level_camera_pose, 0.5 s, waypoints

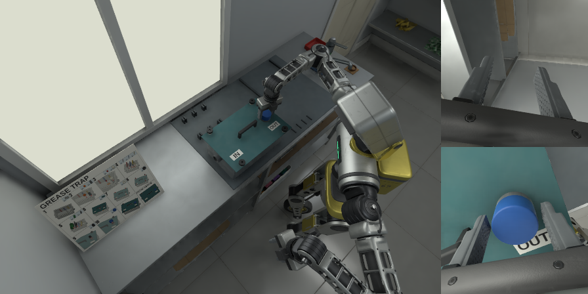R 234 1024 796, 0 100 0, 90 0 44, 62. L 203 957 162, -26 95 16, 38 26 -89, 50. Base. Camera 1219, 1 86 51, 100 -1 0
R559756449500600500590500544062 L551739290474595516538526411050 B500500500

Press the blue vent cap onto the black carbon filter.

R562742442500600500588500548062 L551739291
